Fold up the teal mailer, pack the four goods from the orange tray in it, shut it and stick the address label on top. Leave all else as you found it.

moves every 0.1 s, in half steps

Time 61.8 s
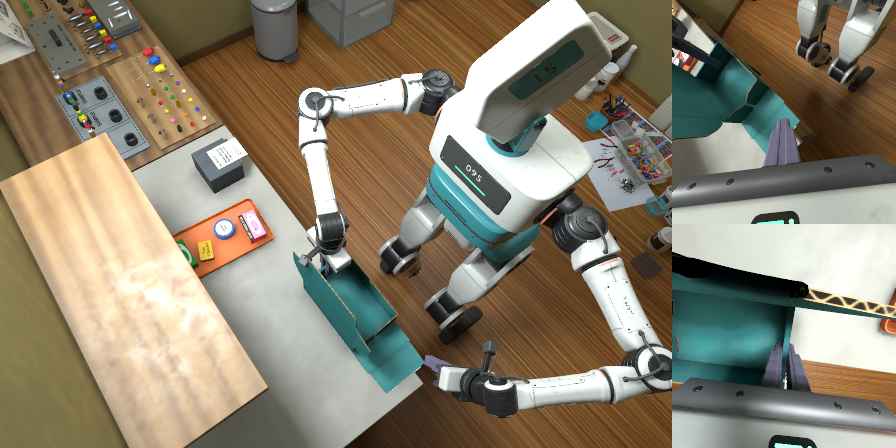C563 R508825381500600500439500580008e496740453 L572812316467584544593536500000e667743300

L520566481491524514500
L510588489490524515500
L504596497492524516500e486524498
L499592502492524516500e478522496
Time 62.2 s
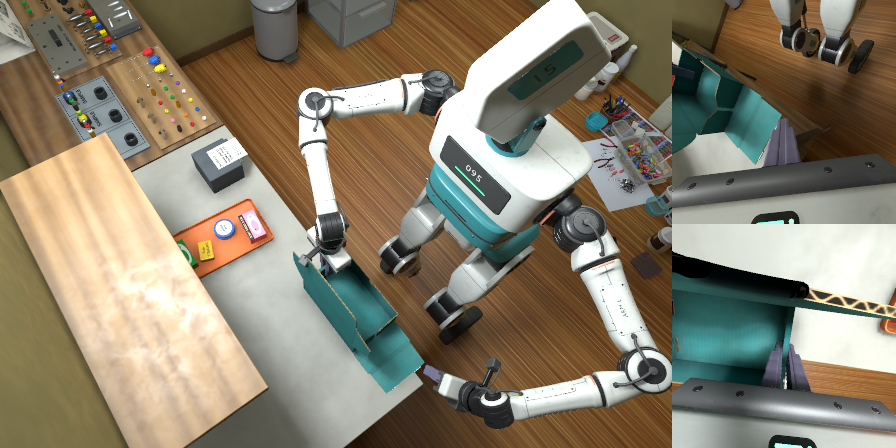C563 R508825381500600500439500579008e496740453 L575831314466582545586546481000e666747300

L489572513490522515500
L482548524492520512500
L484526519494512508500
L491510509496506505500
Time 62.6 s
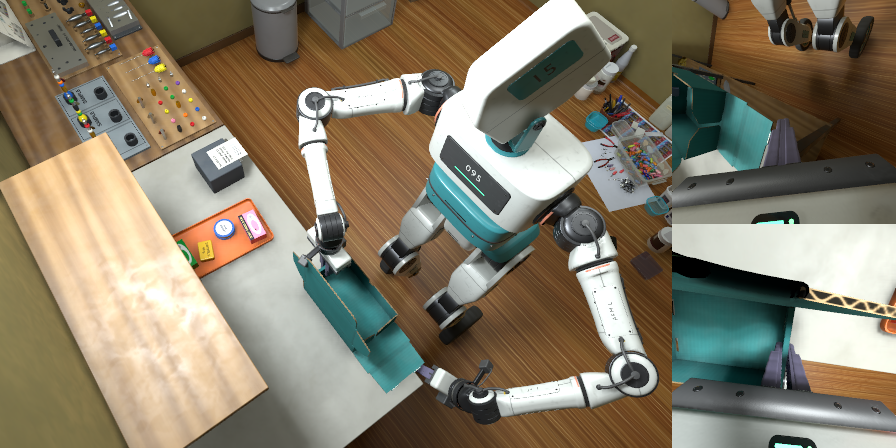C563 R508825381500600500439500579008e496740453 L572840318465582545579552468000e662752300

L498504504
hold
L499500502
hold
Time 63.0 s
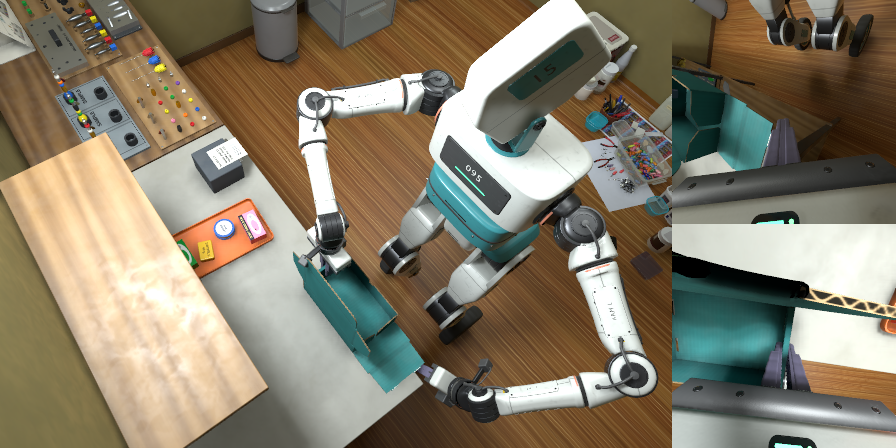C563 R508825381500600500439500579008e496740453 L571841318465582545579552467000e661752300

hold
hold
L500472500
L499446502
L496438505498506504500
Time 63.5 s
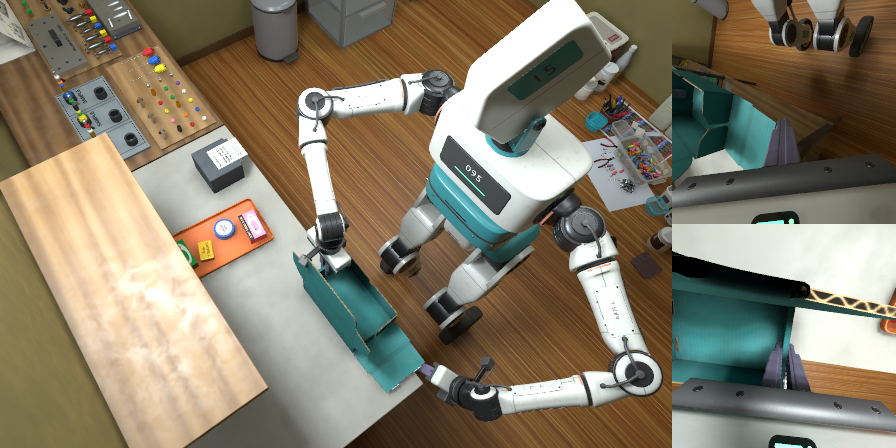C563 R508825381500600500439500580008e496740453 L571836318465582545579552467000e663750300

L490442506494512508510
L484448506489520510507
L481456502483526507519
L479462499481528507500
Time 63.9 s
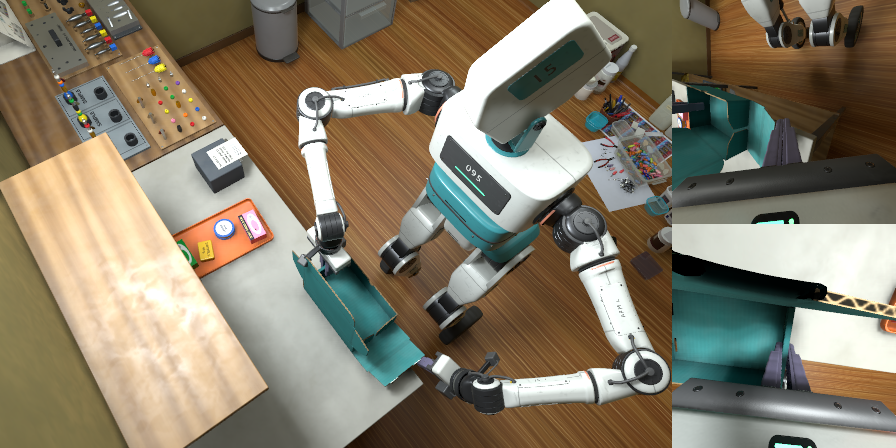C563 R508825381500600500440501580008e496740453 L569824320465583543571553455000e663747300

L477470491480526504540
L475470488478526500500
L471470486475522497518
L468478498475514488500e435474491
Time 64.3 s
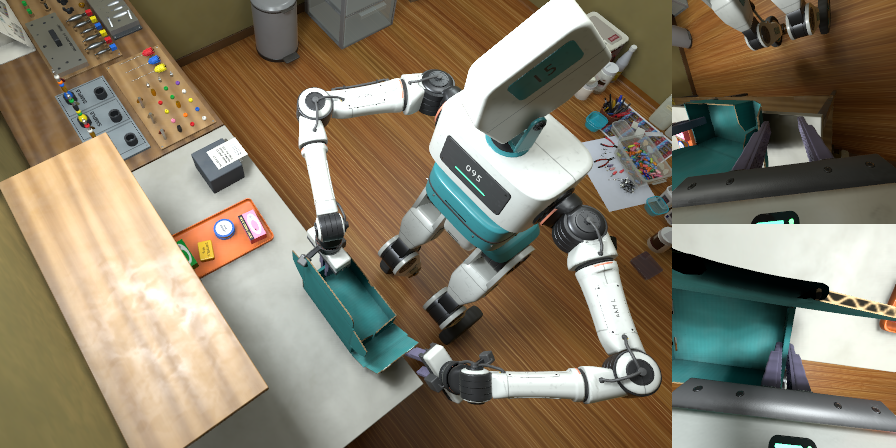C563 R508825381500600500440500580008e496740453 L563816317473590534558543431052e655744298

L465486512474506481500
L464488520470500479500
L462490524470500479500
L455488529472500480500
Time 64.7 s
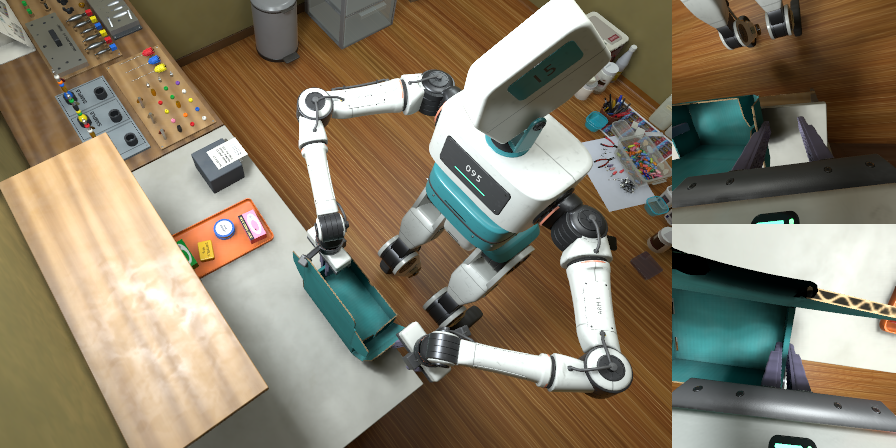C563 R508825381500600500440500580008e496740453 L555813321489598514560518422052e636738298

L451488534476498482500
L456498537485498486500
L463510536492498494500
L467518531495498497500
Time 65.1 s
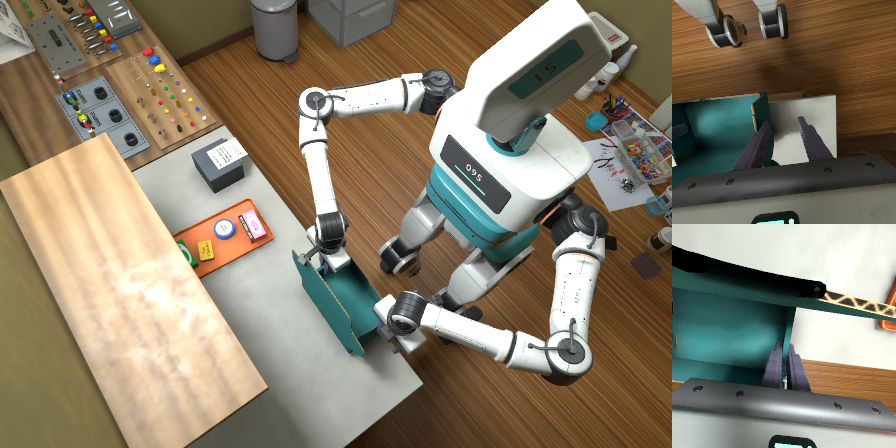C563 R508825382499600501441499581008e496740453 L546809330499600502561502421051e617734303

L468522529496498498500
L468530535496498498500
L468540540498500499500
L475544528496500498500
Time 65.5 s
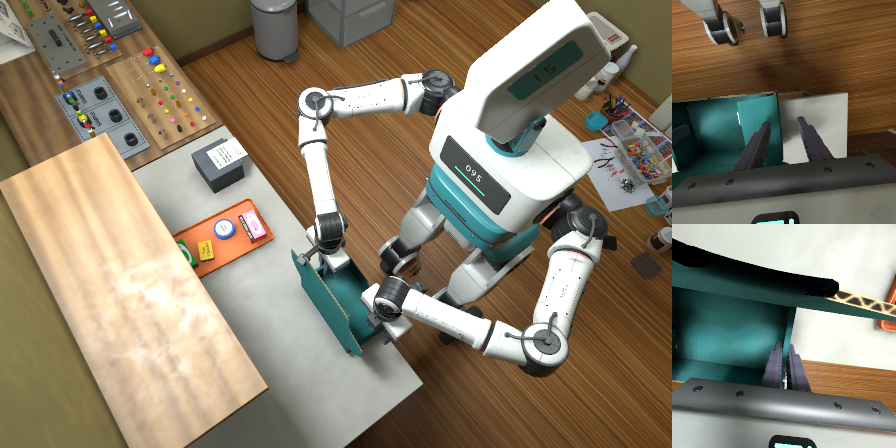C563 R507825381499600501441499581008e496740453 L541813336502600498561497421051e608735307

L488542516496498498496e473510516
L496544505500498500500
L502546496504500502487
L508550493505500503500
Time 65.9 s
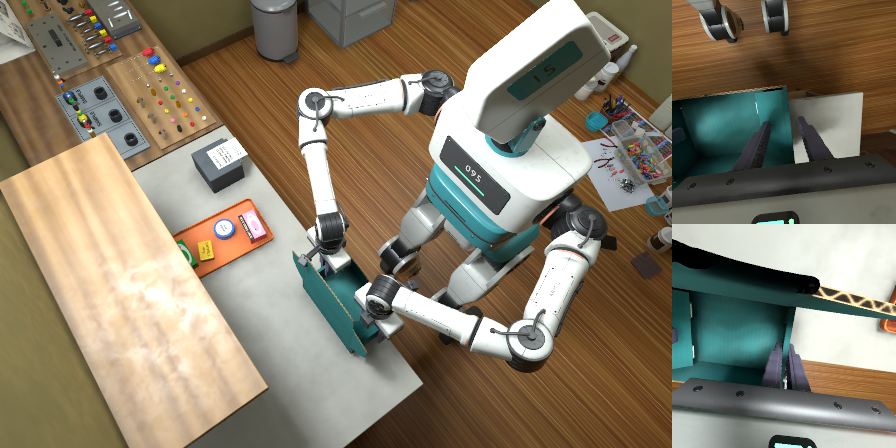C563 R508825381500600500440500580008e496740453 L539821338502600497562496421052e604738309

L511546492507500503500
L509530491
L504512495502500501500
hold
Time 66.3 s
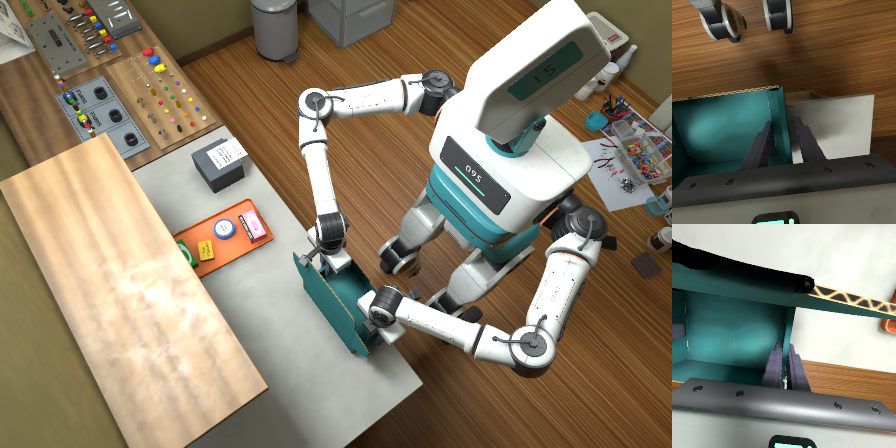C563 R508825381500600500440500580008e496740453 L540827337500600500562500421039e607742307

L504504497500500500461
hold
hold
L503506495497498496500
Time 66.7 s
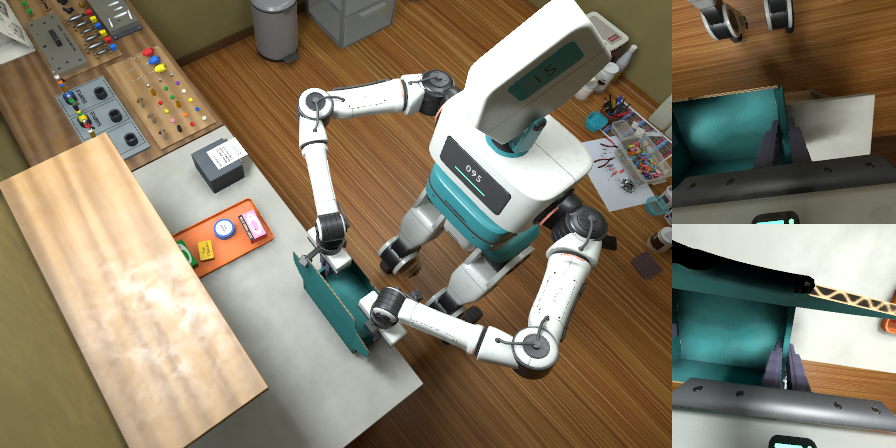C563 R508825381500600500440500580008e496740453 L540827336499600501561501421009e608742307

L500506500497498496500
L502508496491498491500
L503510495483498485500
L505510494478498481500
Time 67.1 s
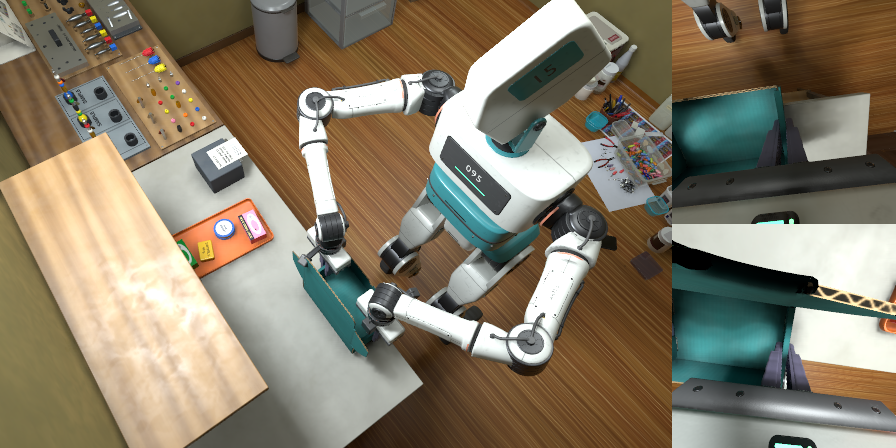C563 R508825381500600500440500580008e496740453 L540827336502600496561496421010e605741309

L508512493473498478500
L509514491470498475500
L509514491472498475500
L508514493478496481500
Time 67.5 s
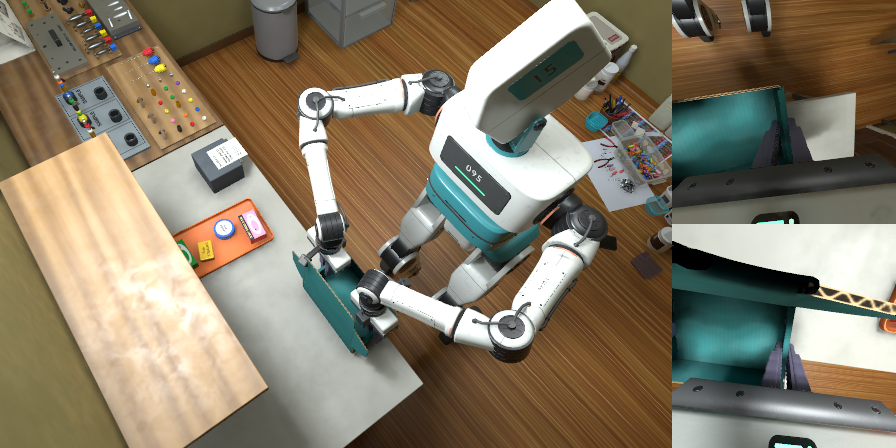C563 R508825381500600500440500580008e496740453 L540827335512598484560480422018e596740315

hold
L505514494489498490500
hold
B501500500
B509500500
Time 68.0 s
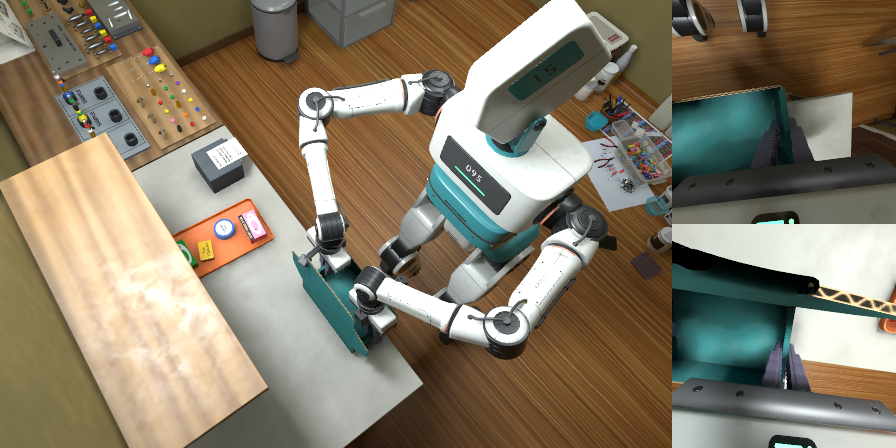C563 R508825381500600500440500580008e496740453 L541827335514597480559475423020e595740316

B523500500
L502514492 B533500500
B533500500
B521500500
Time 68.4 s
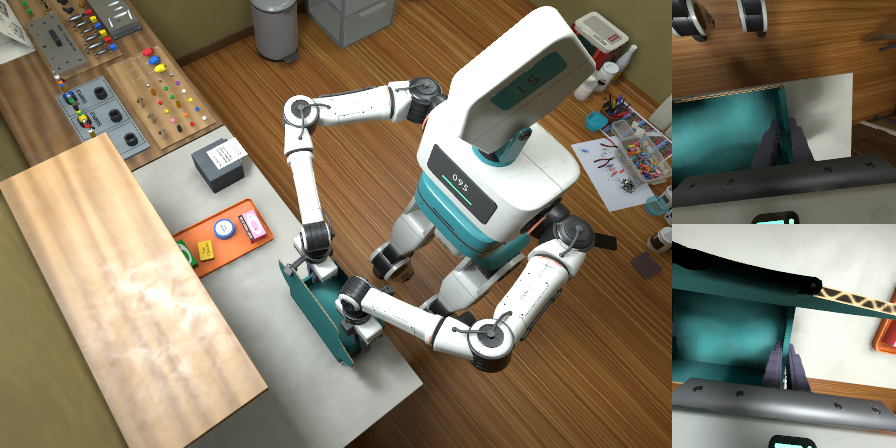C563 R500825375500600500440500580008e487740446 L532827329514597480559475423020e585739309

hold
hold
hold
hold
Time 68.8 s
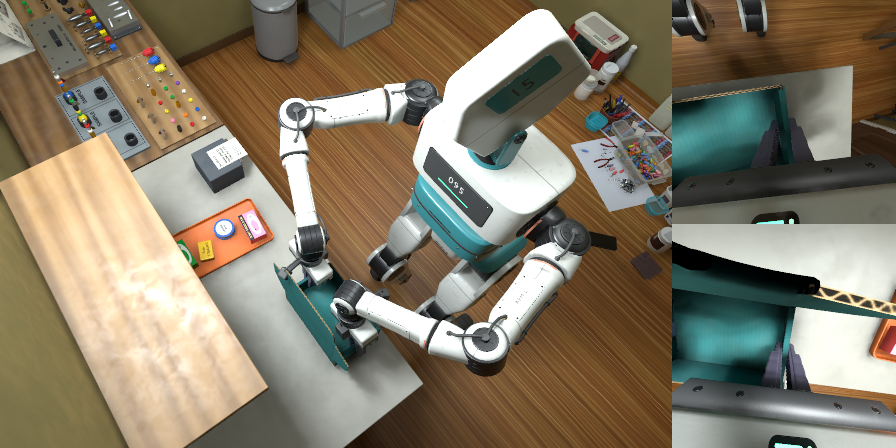C563 R497825373500600500440500580008e485740445 L529827327514597480559475423020e583740308

hold
hold
R500500500500500500500 L500500500500500500500
hold
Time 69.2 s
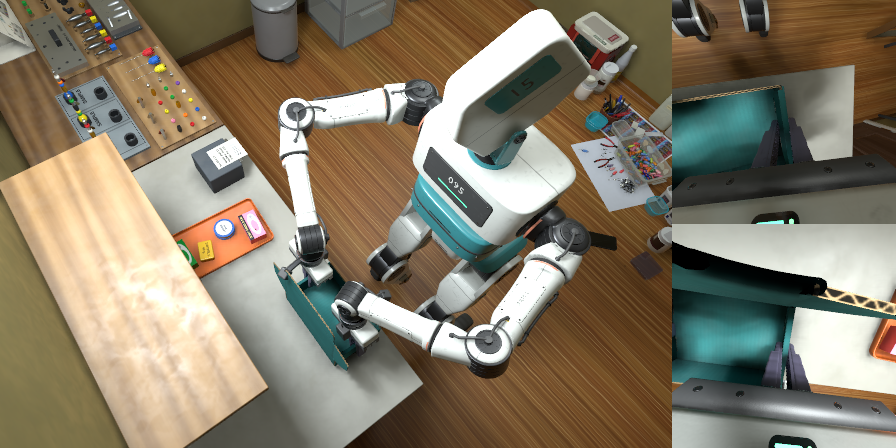C563 R497825373500600500440500580008e486740445 L529827327513597482559478422019e585739307

hold
hold
R500500500500500500500 L500500500500500500500
hold
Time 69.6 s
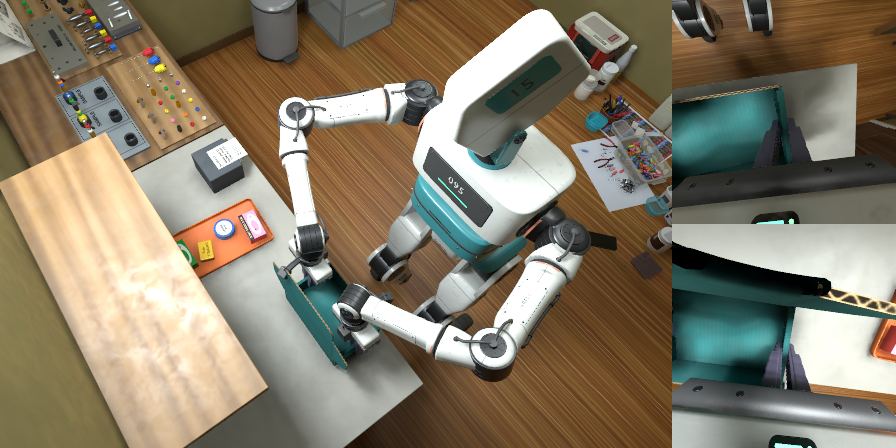C563 R496825373500600499440501580008e485740445 L529826327509599486559483421015e587739305

hold
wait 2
R500500500502500501528 L503504499492498494521
hold
hold
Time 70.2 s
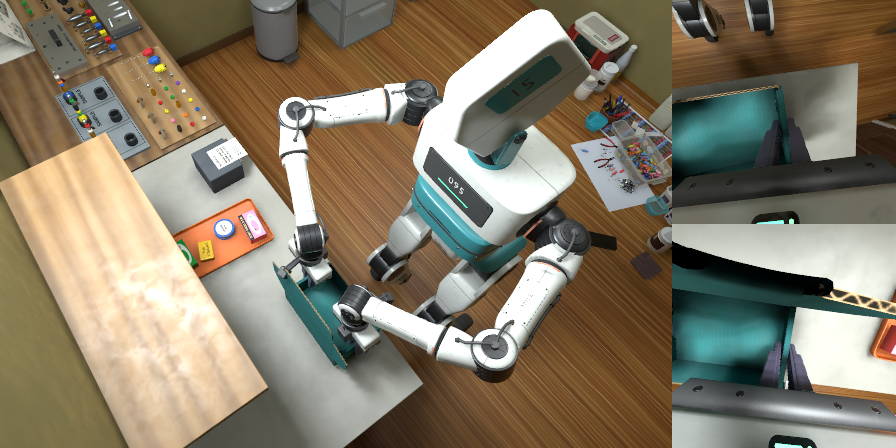C563 R497825373500600499440501580023e485740446 L528826327509599486559483421015e587739305

hold
L501504498494500495500
hold
hold
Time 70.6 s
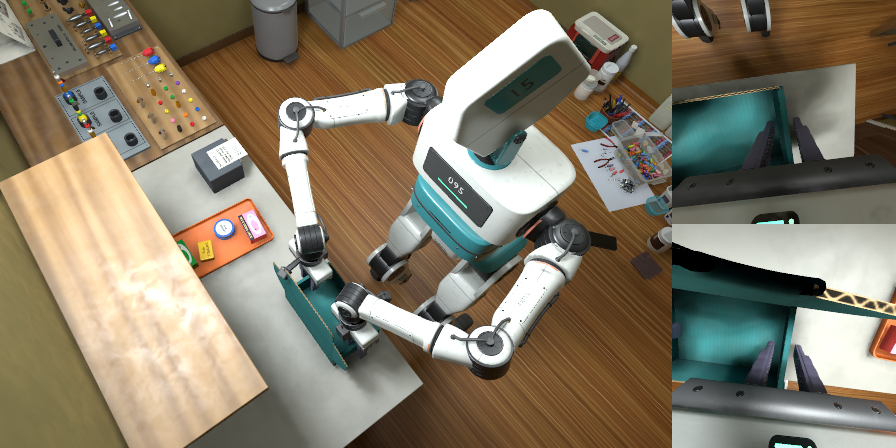C563 R497825373500600500440500580036e485740445 L529827327512598483559480422036e585740306

hold
hold
L502500501498500499500
L503500499494498495500
L503498499
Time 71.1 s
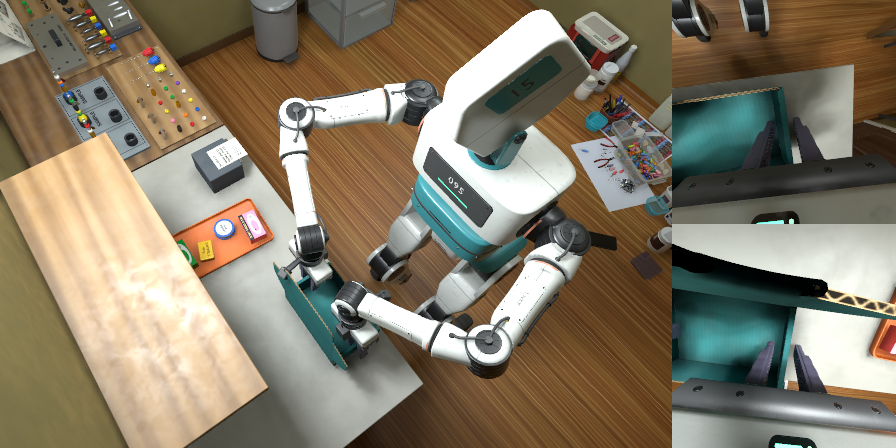C563 R497825373500600500440500580036e485740445 L529827327514597481559476423036e584739307

hold
hold
hold
R500458500500498500500 L500476500
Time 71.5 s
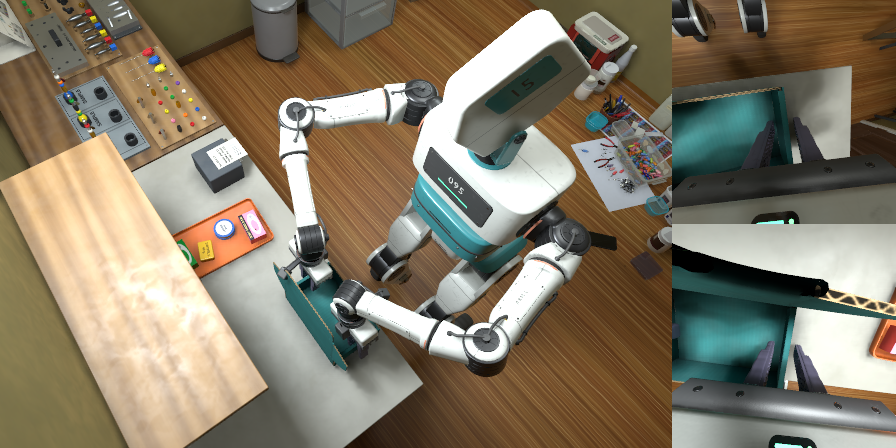C563 R497825373500600500440500580036e485740445 L529826327514597480559476423036e584739308

R500418500 L503450499
R497422505 L503442499
R489450515499500502500 L502448496502496501500
R468472538493500510500 L504456491515478501500
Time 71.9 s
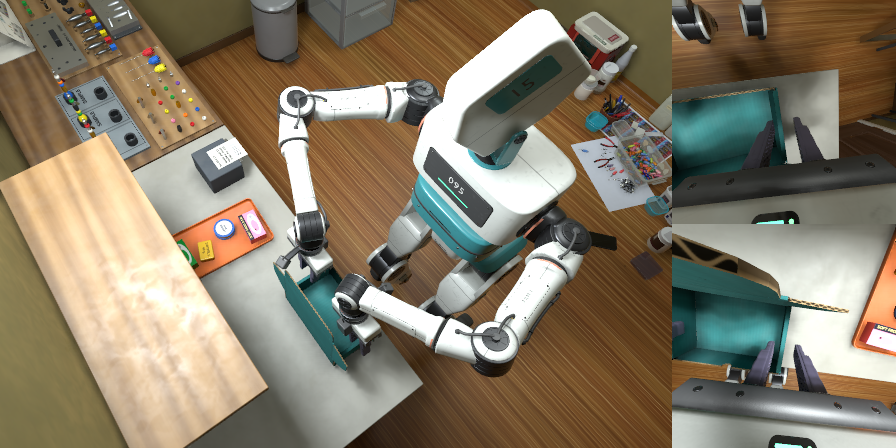C563 R495810374499600500440500580036e485733448 L530815326514597481560476424036e586733306

R447486559485498517500 L509464486530460501500
R430496559482496520500 L515470478539452503500
R415500548482496520540 L519474469539450503500
R397502531483498521540 L524478458539450503500
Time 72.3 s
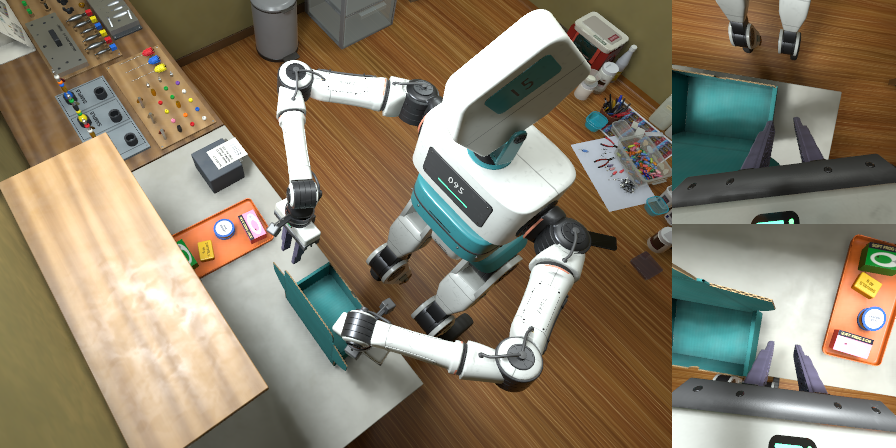C563 R480808386485598486438502578036e484733470 L533808322513598512583495445036e597735299

R381502516483498523540e508506557 L530480452539450503500
R373502506483498523540 L527480453539452503500
R369500501483498523540 L519480460539452503500
R368502503483498523534 L510480469539450503500
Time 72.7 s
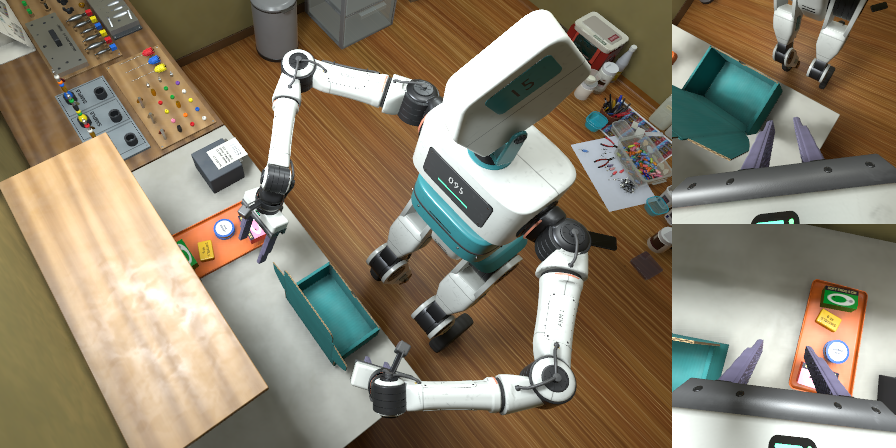C563 R453809388469591473436502577076e486735480 L538803312500590544598509481036e613740292

R368502503483498523500 L502478472539450503500
R369500501483498523500 L492474476539452503500
R371500501483498523500 L482470478539452503500
R377502501483498523500 L472462480539450503500e531508495
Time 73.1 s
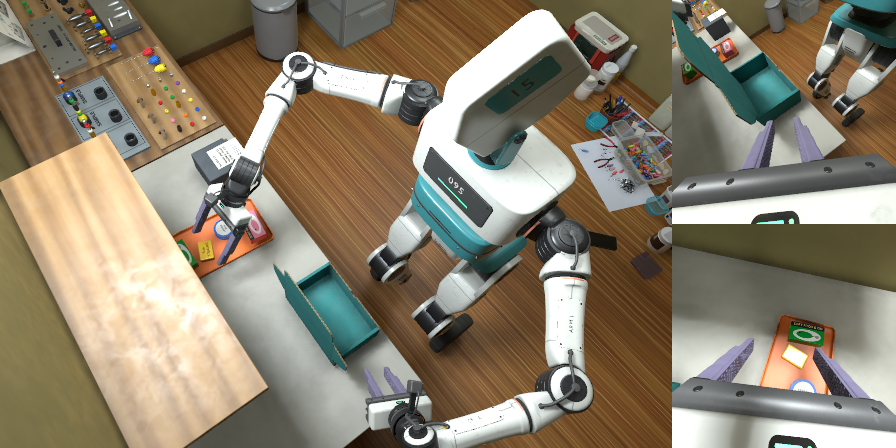C563 R423809389456581461435501576110e486740482 L537797306477573564597511522036e622745290

R393502502484498519500 L463454480539450503500e526510497
R429500499489500513500 L461454479534454503500e523514498
R466500497494502508500 L467462482530460503500e528510498
R488500497 L479476488521474503500e519508498
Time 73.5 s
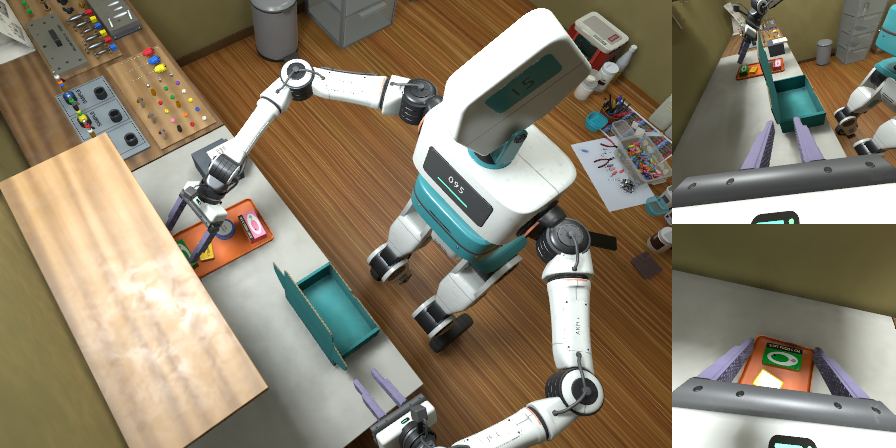C563 R407809390448572455434500575110e485743479 L529787301451554569582502557036e628747289

R495498497 L489486495510488503500e513502500
Re498492495 L496494500504494502500
hold
L500500500
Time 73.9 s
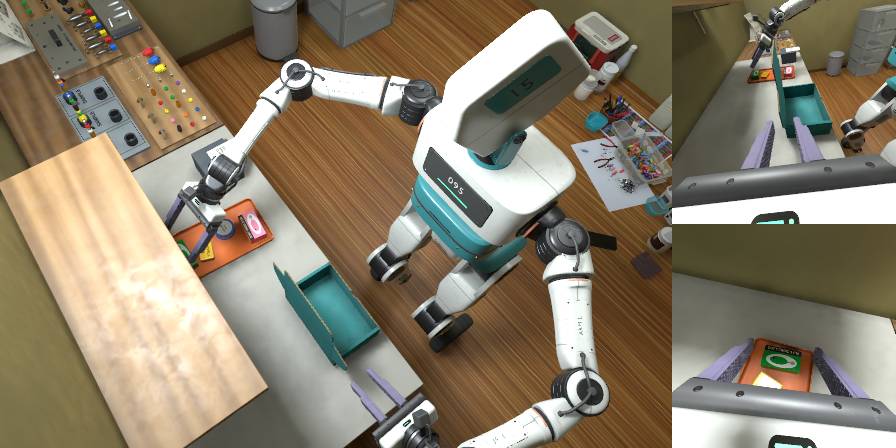C563 R406809389448572454434500575110e485742479 L527785301446550568579500562036e630747289

hold
hold
hold
R490522497511510485500 L475508519
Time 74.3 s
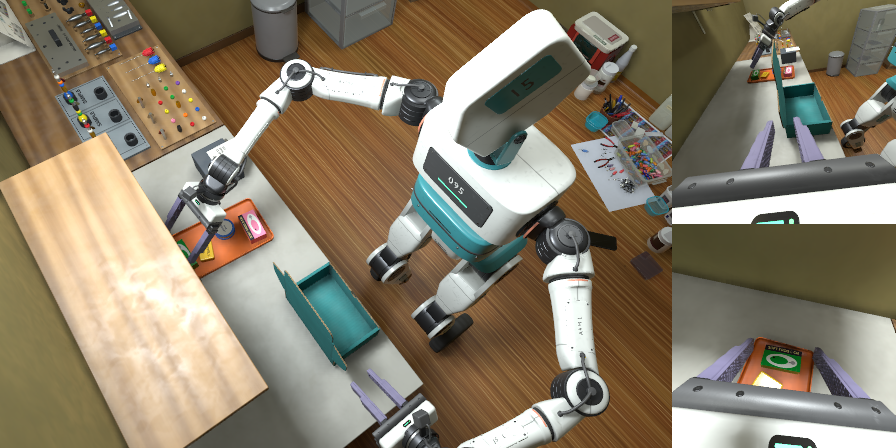C563 R406810390448573456435500576110e485742479 L527786301446550568579501562036e630747289

R485544495522518473500 L451518538500502500500
R493550492517512479500 L445526549
R500548500 L454528554
R501544503 L461526559500502500500
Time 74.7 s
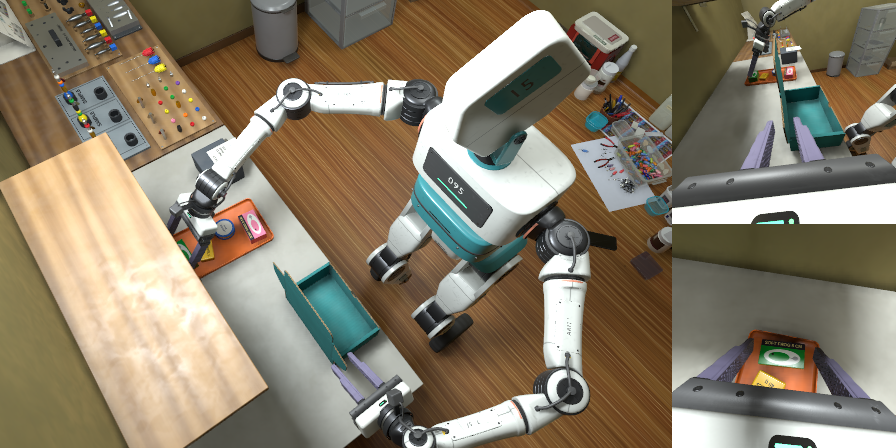C563 R404820389455583467441500581110e484745465 L516791312447550569579500561036e623750290

R500544500 L459524558
R499540497 L457528557
R499530502500500500477 L462526553500502500464
R500516500 L476514531
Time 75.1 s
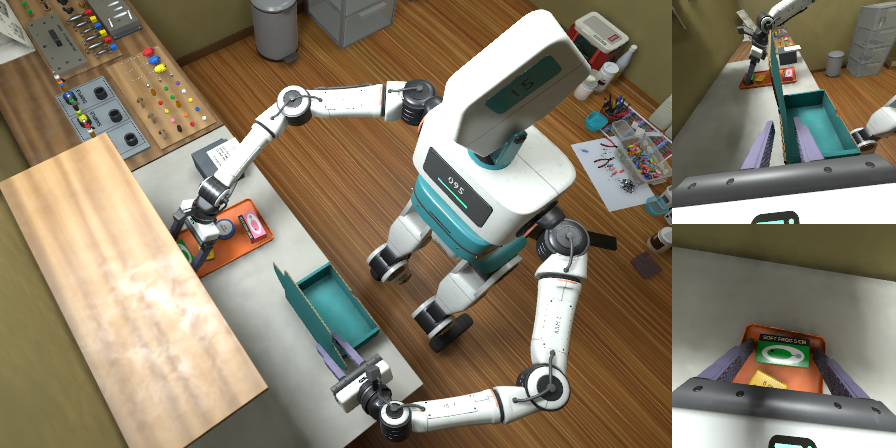C563 R404828389455583467441500581110e484749463 L507797325449550570581500559036e615753292

L493504510
L501500498
hold
hold
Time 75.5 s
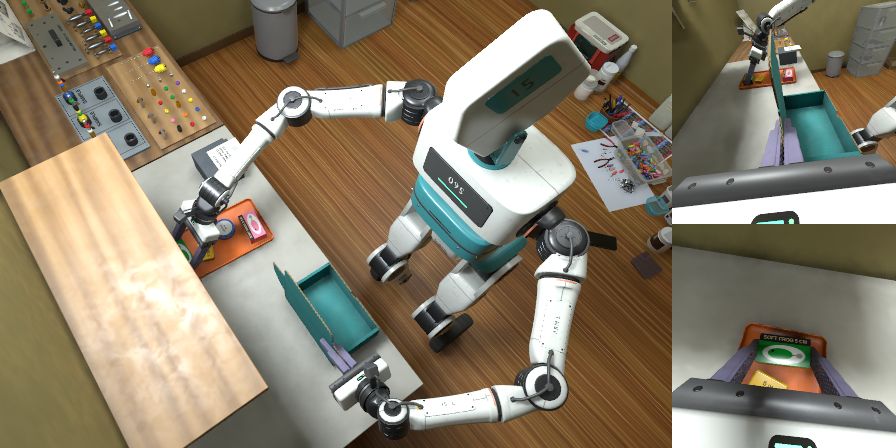C563 R404828389455583467441500581089e484750463 L507797325449550570581500559003e614753293

R500496500
R500482500
R499468502
R500460500
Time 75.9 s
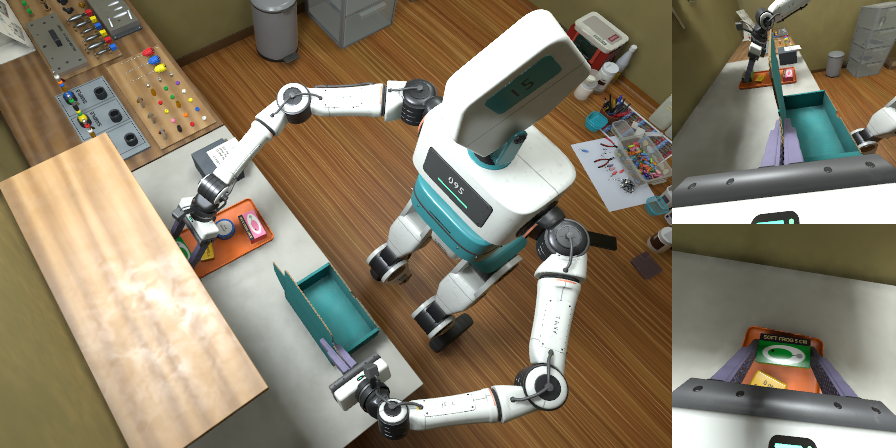C563 R404824389455583467441500581089e484748464 L507797325449550570580500559003e614753293

R500462500
R500478500
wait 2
R500500500
R500496500
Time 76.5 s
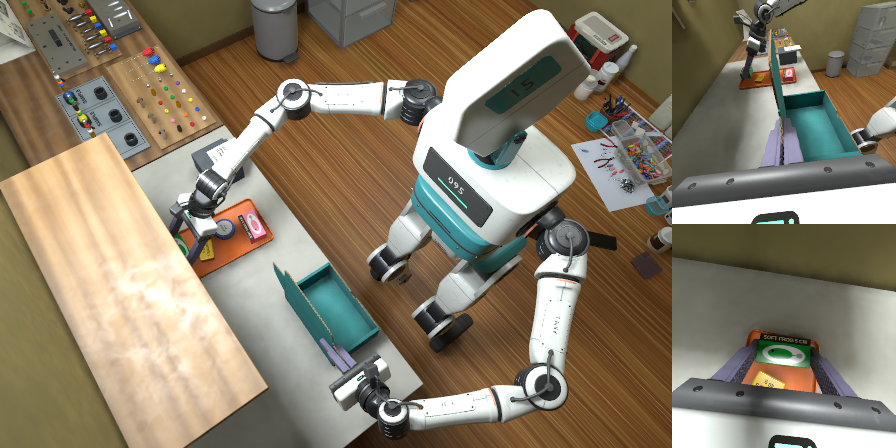C563 R404820389455583467441500581089e484745465 L507797325449550570580500559003e614753293

R504472500
R512448499
R537452502
R564470504
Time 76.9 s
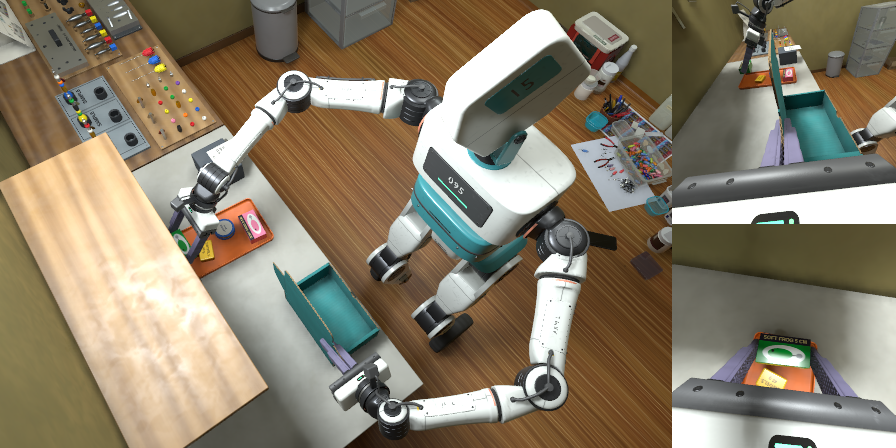C563 R407812389455583467441500581089e484741470 L507797325449550570580500559003e614753293

R593486505
R615494504
R626500505
R628502506
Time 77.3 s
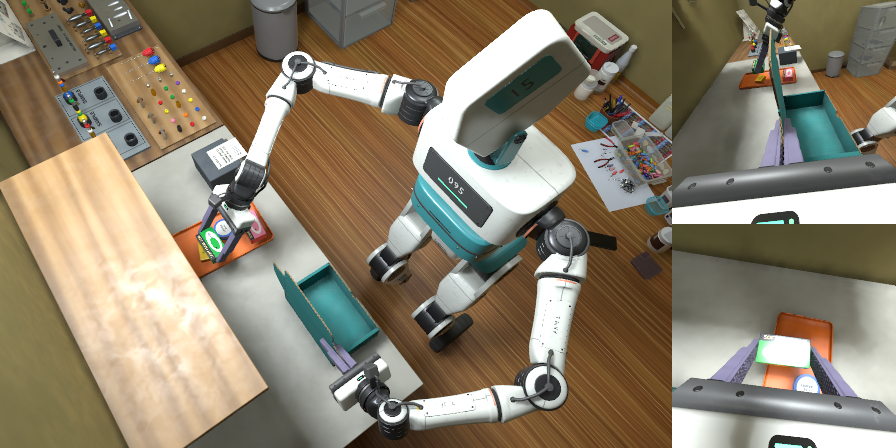C563 R432809390454582467441500581089e486738482 L507797325449550570581500559003e614753293

R628502506501498498500e510492531
R627502503
R625502502
R623502499
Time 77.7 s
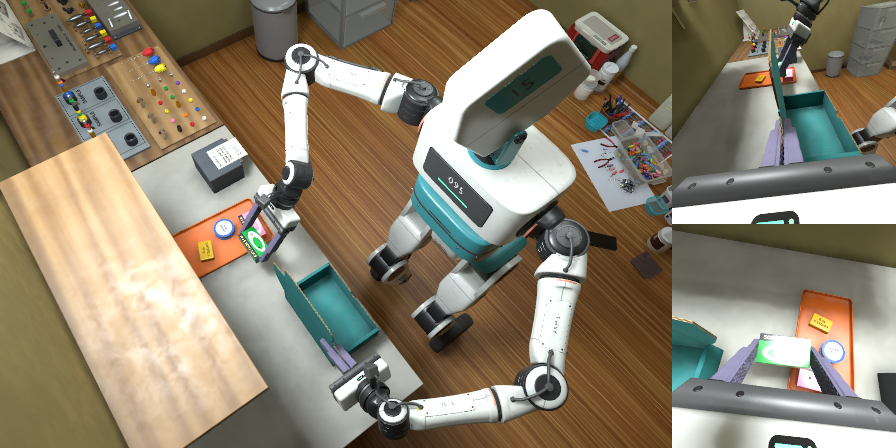C563 R460809391454582466441500580089e488737487 L507797325449550570581500559003e614753293

R616504484
R605504466
R594502443e481498400
R586500421e484494375
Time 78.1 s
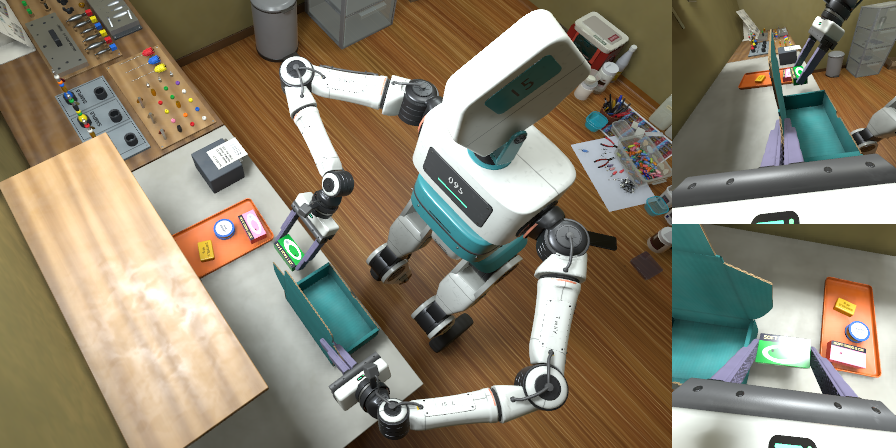C563 R484809384455583467441500581089e484738473 L507797325449550570580500559003e614753293

R580500407e497498363
R574502400
R564500398
R553498399
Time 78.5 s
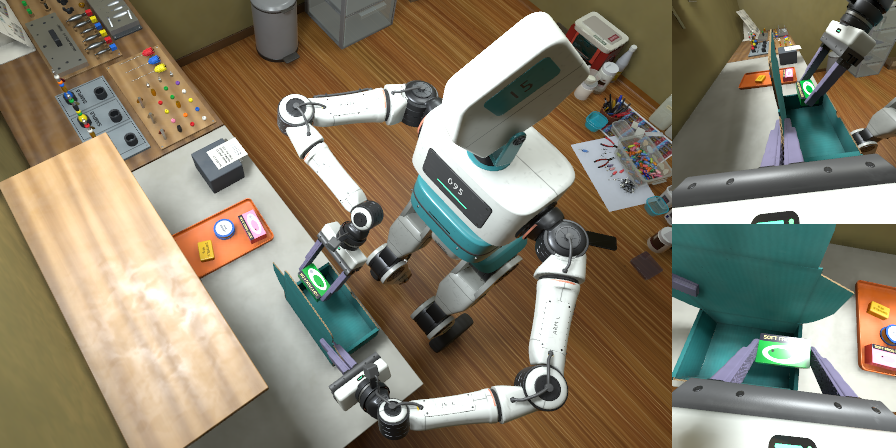C563 R500809362455583467441500581089e486738443 L507797325449550570580500559003e614754292

R531502406
R508502418
R498512444
R497524470
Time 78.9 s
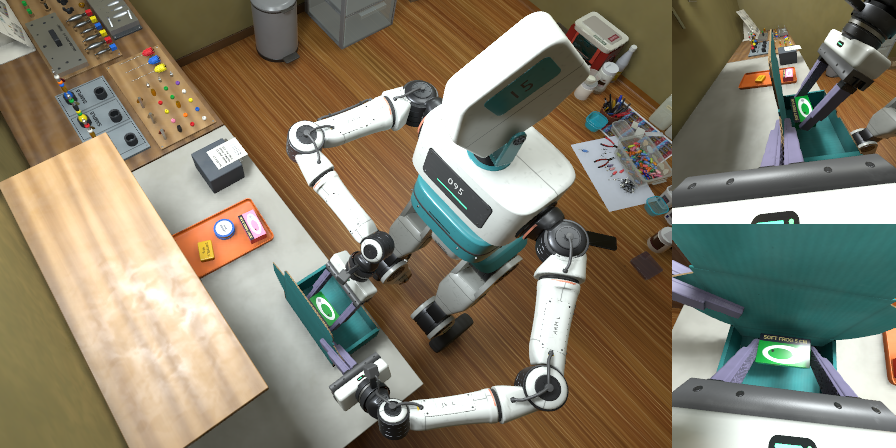C563 R504810344455583467441500581089e492740427 L507797325449550570580500559003e614754292

R496540489
R496554498
R500560500
R500556500
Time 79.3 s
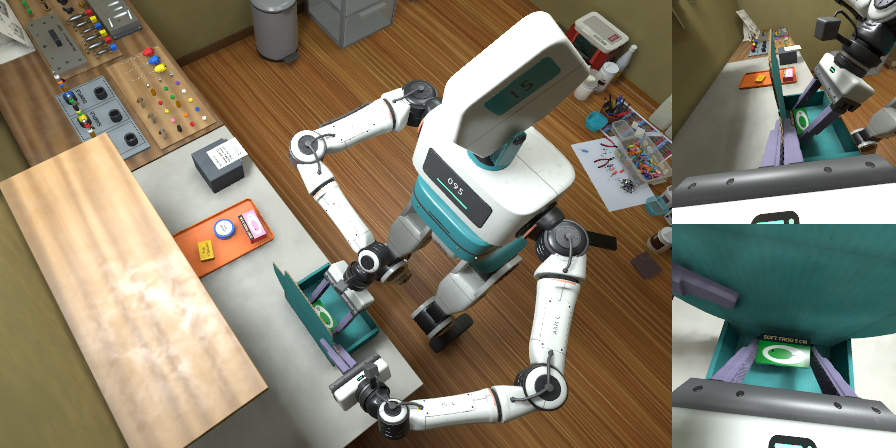C563 R504821343455583467441500581089e493746425 L507797325449550570580500559003e614754292

R500544500
R500528500500500500512
R500512500
hold
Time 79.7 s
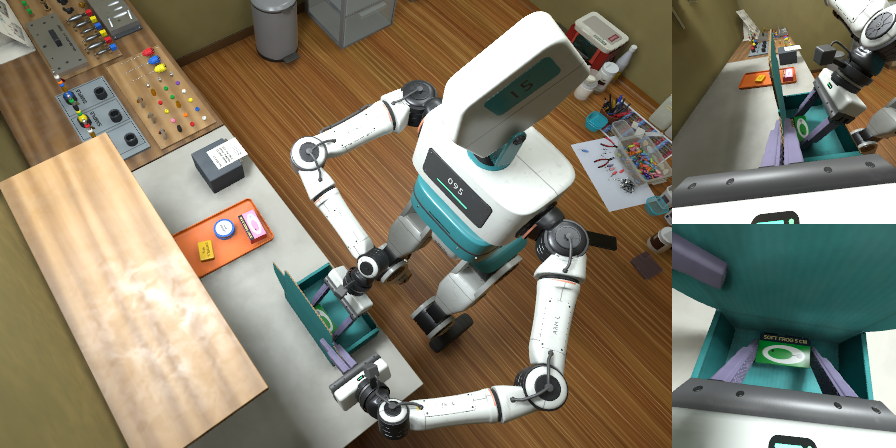C563 R504828343455583467441500580089e494750425 L507797325449550570580500559003e614754292

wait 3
R500500500
hold
hold
R500458500
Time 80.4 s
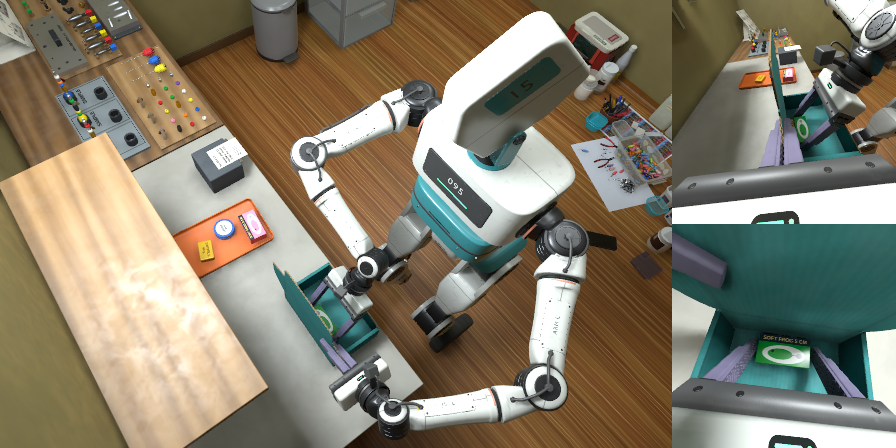C563 R504827343455583467441500580101e494750425 L507797325449550570580500559003e614754292

R499416502
R498416504
R496436509501500498500
R485458531504502491500
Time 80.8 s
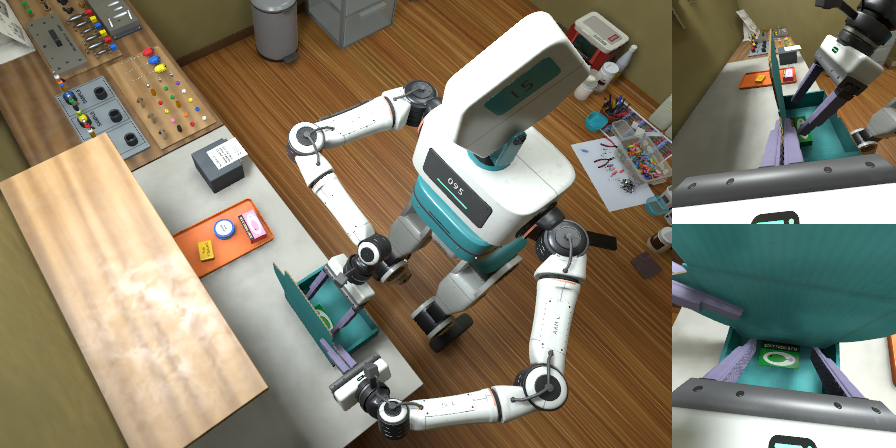C563 R503810345456584467441501580101e492740427 L507797325449550570580500559003e614754292

R473474556510504485500
R459488582511504481500
R452496601511504481513
R447502610513504482500
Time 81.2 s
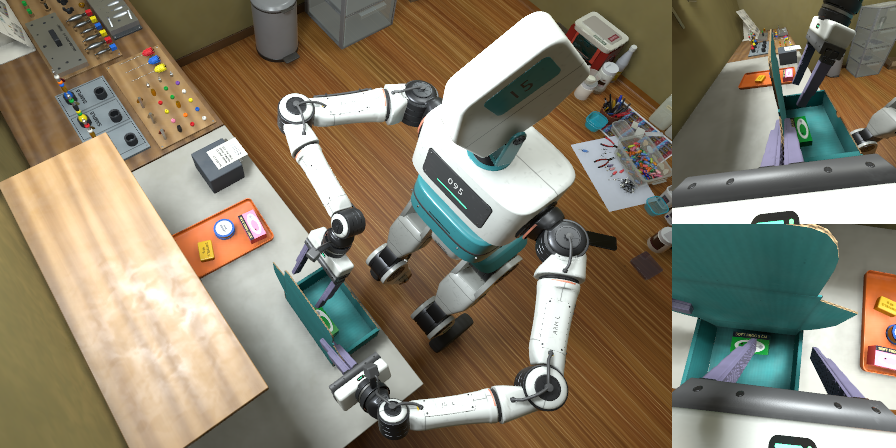C563 R494808364468591476443502582101e485737446 L507797325449550570580500559003e614754292

R447502610513504482500
R445500607513506482500
R437500603513506482500
R427500598513506482500
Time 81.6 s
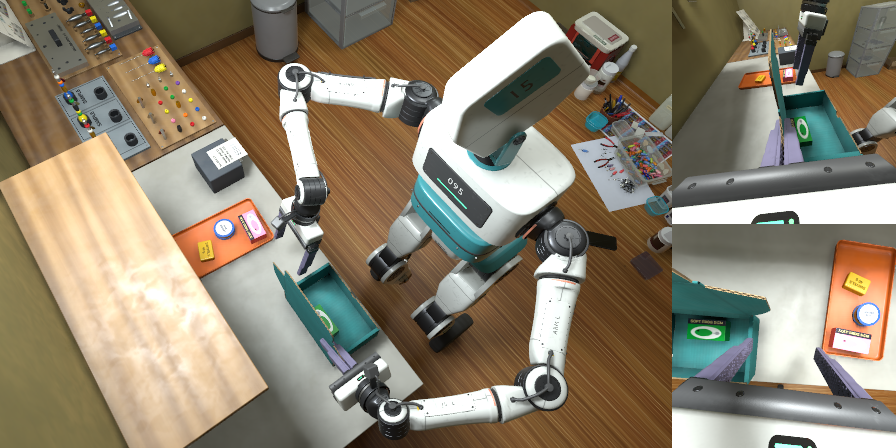C563 R480808388481597485446502584114e484737470 L507797325449550570580500559003e614754292

R420500593513506482500
R415502586513504482500
R412502582513504482500e507496528
R417500576514504485500
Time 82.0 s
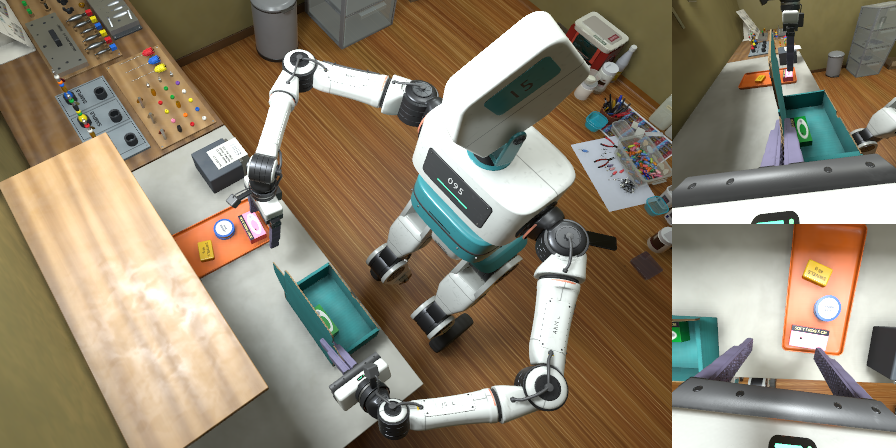C563 R461808407495600495450502587114e486738482 L507797325449550570580500559003e614754292

R428500568512504488500
R452500544508502493500
R476500522504502497500
R490500506 L500500500
